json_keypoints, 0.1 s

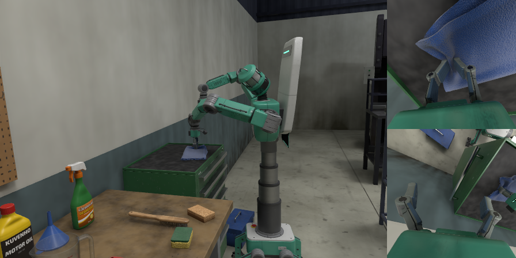R 467 -401 272, 0 0 -100, 0 100 0, 116. L 506 -113 77, -1 -1 -100, 16 99 -1, 10. Base. Camera 213 2010 594, 14 -97 -17, -99 -13 -5
{"right": {"points": [466.8, -401.7, 391.7, 466.3, -469.1, 271.4, 466.9, -333.4, 272.0]}, "left": {"points": [506.7, -112.0, 196.6, 508.4, -98.1, 76.5, 503.7, -127.3, 76.7]}, "base": [0.0, 0.0, 0.000]}

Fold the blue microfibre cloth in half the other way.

{"right": {"points": [467.4, -401.4, 391.5, 466.9, -468.8, 271.3, 467.5, -333.1, 271.8]}, "left": {"points": [507.1, -108.2, 193.0, 507.8, -95.5, 73.1, 503.9, -120.1, 73.0]}, "base": [-0.1, -0.1, 0.000]}
